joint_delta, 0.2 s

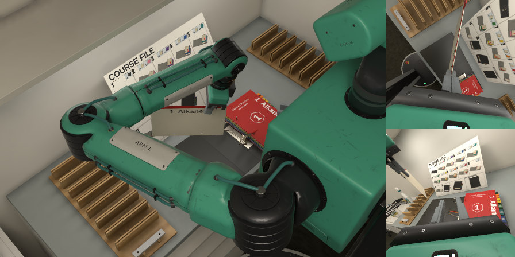R joints 41 72 -122 136 -77 -67 -45, 329 -238 1035, 90 39 -21, 32 -90 -28, 28. L joints 81 13 -91 116 72 -99 -31, 440 -24 1134, 18 10 -98, 72 -69 6, 0. Torso joints 835. Base. Camera -86 574 2086, 42 -43 -79, -72 -70 0

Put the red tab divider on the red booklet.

R487484490484428492412500 L491412481435499517406499 B500500500
